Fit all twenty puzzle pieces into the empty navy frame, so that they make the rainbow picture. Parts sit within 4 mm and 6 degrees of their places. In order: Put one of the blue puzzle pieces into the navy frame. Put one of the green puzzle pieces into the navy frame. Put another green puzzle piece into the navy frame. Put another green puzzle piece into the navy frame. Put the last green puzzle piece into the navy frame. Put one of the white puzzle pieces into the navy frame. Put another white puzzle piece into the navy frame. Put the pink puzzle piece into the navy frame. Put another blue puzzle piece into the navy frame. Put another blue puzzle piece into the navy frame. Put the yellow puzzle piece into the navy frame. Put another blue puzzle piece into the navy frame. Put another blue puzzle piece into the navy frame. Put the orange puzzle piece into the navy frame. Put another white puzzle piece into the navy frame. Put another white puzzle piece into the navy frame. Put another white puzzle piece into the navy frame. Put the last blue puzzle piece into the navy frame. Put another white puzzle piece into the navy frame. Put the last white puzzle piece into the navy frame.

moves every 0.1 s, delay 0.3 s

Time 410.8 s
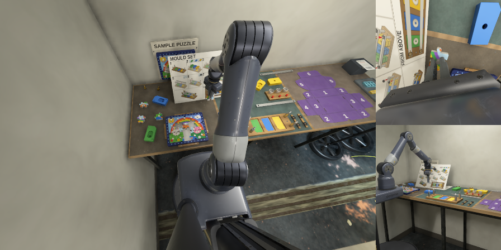C562 R539663389500600500559500419010e537545323

R488501488
R480501481
R472500474
R467500468
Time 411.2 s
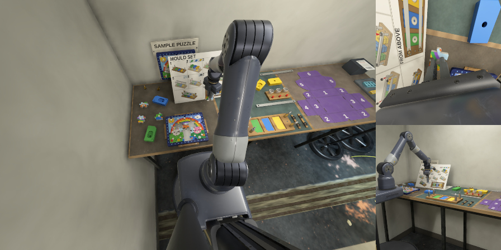C562 R537663387500600500559500419010e537545322

R464500465
R463500465
R463501465
R463501465
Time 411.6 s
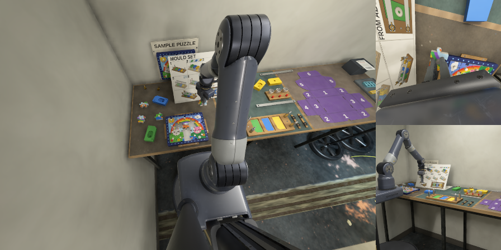C562 R524663375500600500559500419010e531540317

R462501465
R463504465
R464508466
R465512467
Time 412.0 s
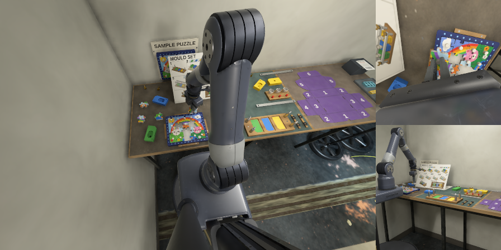C562 R508663360501600500559500419010e523536309

R470514471
R477514477
R486510486
R494505493
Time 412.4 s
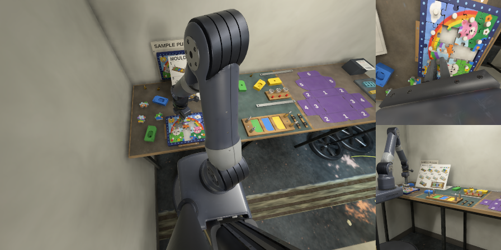C562 R492667346501600500559499419010e515535304

hold
R501501499
R501501499
R501501499501500500500
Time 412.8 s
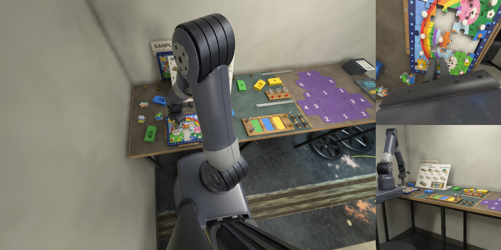C562 R486670341500600499559499419010e509536303

hold
R500500499
hold
hold
hold
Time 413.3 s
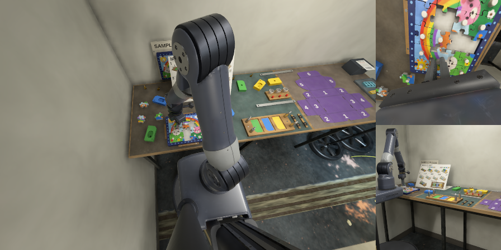C562 R486670341500600500559500419010e509536304

hold
hold
R501500499
R502500499
R502501499
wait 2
R501500499
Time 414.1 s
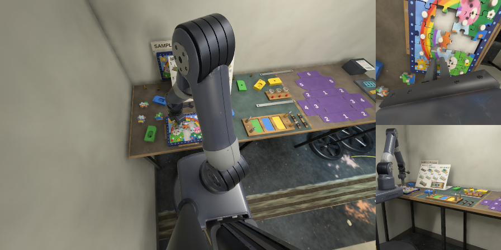C562 R487670341500600500559500419010e509536303

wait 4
R501502500
R501505501
R501509501
R501512501
R501512500
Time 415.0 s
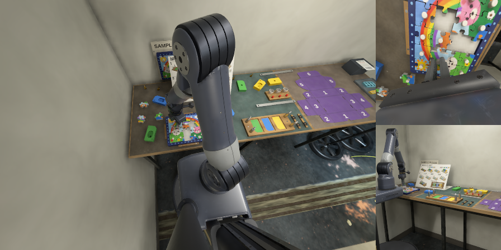C562 R487671342500600500559500419010e509537304

R501510499
R501508498
R501507498
R501505499
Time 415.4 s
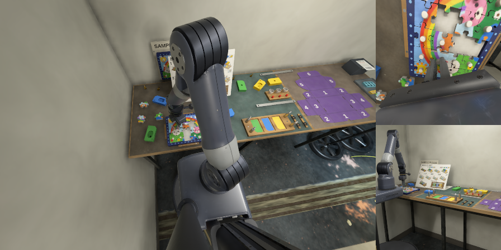C562 R487675342500600500559500419010e507539307

hold
hold
hold
R501501499500500500516
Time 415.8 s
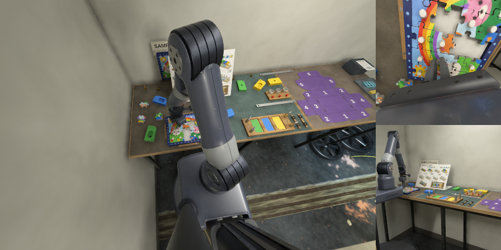C562 R487678342500600500559500419010e506541309

hold
hold
hold
hold
hold
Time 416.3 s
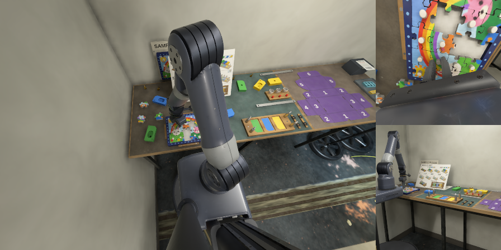C562 R487678342500600500559500419021e506541309

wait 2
R500498499
R500494499
R498487500500499500500
R495483502500496500500
R486486506500490500500
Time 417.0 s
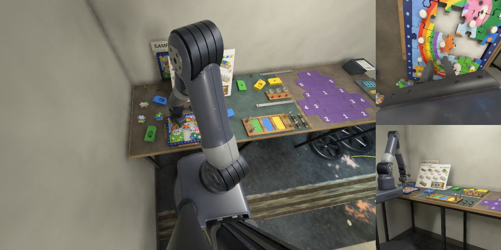C562 R487678342500600500559500419026e506541309

R476491512500484500500
R466497518500477500500
R460500522500473500500
R457502523500471500500
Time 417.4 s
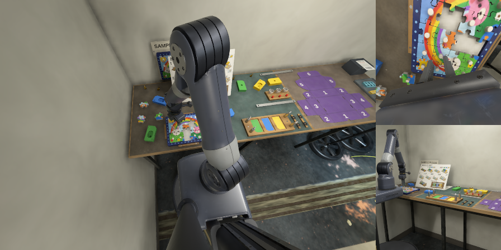C562 R484671344500600500565500424026e507538306

R457503522500471500500
R463504519500475500500
R471503514500480501500
R483502508500488501500
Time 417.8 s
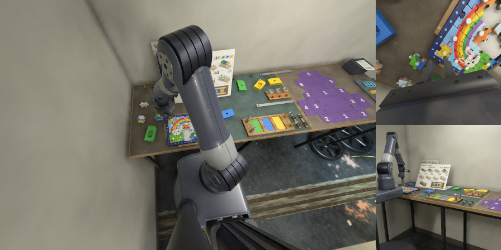C562 R467671353500600500589500454026e500544309

R493501504500495501500
R498501501500498500500
hold
hold
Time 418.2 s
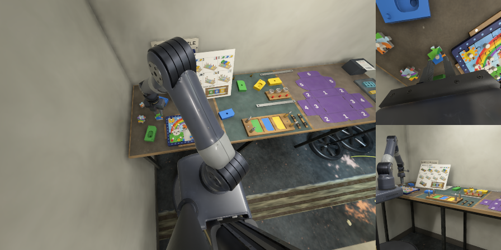C562 R454672360500600500598500483026e493551312

hold
hold
R502500499
hold
R502500499
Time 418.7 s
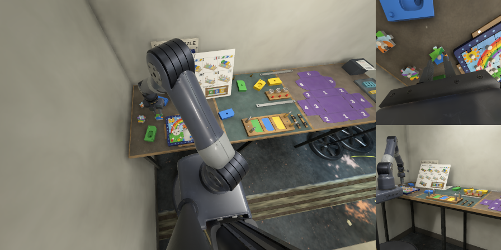C562 R453672360500600500599499485026e492551313

hold
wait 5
R501503498
R501507497
R501514497
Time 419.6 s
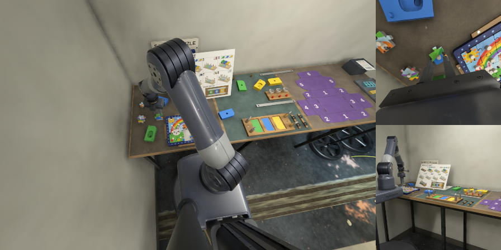C562 R453672361500600500599500484026e492551313

R501519497
R501517498
R501510499
R501504499
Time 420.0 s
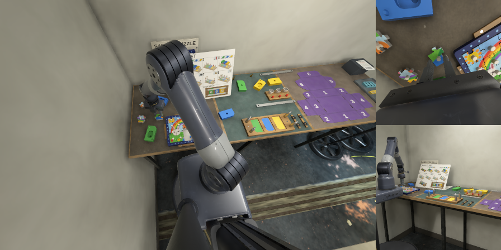C562 R453676360500600500599499484026e491553314

hold
hold
R501500499500500501480
hold
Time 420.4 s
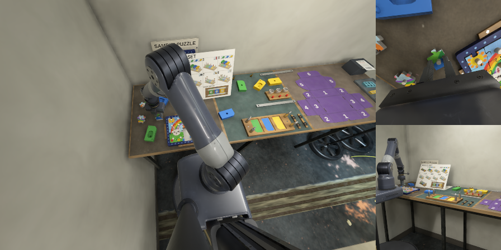C562 R453680360500600500599499484026e490555315

hold
hold
hold
hold
hold
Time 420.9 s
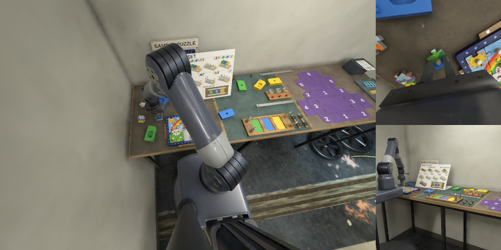C562 R453680360500600500599500484026e490555315

hold
hold
R501500499501500500496
hold
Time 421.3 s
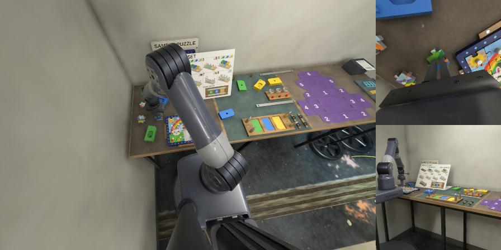C562 R453680360500600500599500484010e490555315

R501501499500500500500
hold
hold
hold
R501495499
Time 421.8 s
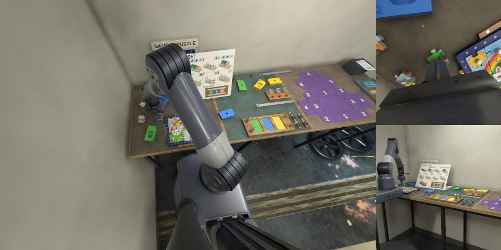C562 R453680360500600500599500484010e490555315

R502487498
R503474497
R505465495
R513471489
R523483482
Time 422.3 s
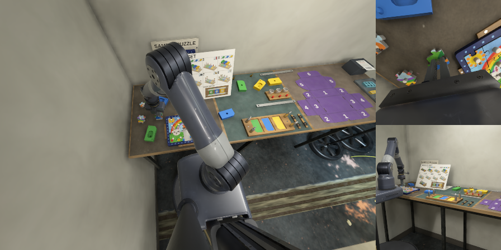C562 R454678360500600500599500484010e491554314

R531492476
R538498470500499500500
R541500467
R542501466
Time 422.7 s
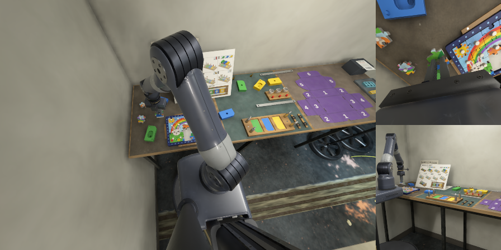C562 R459666356500600500599500484010e498544308

R542502466500499499500
R542503466
R541506467
R539510468499499500500
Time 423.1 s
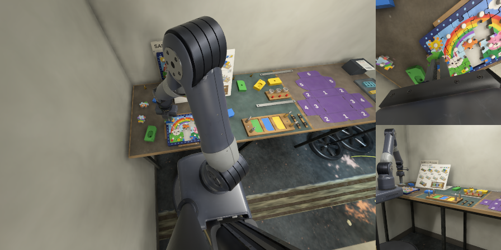C562 R476665342499600500599501485010e507536300

R533512473
R526511479
R516508487
R508504493
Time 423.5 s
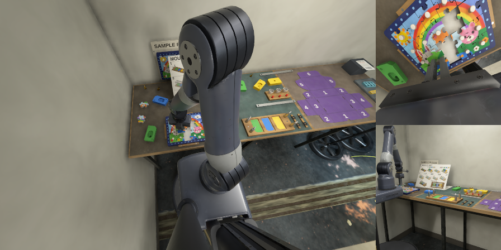C562 R494668328500600500599500487010e514531296

hold
R501501498
hold
hold
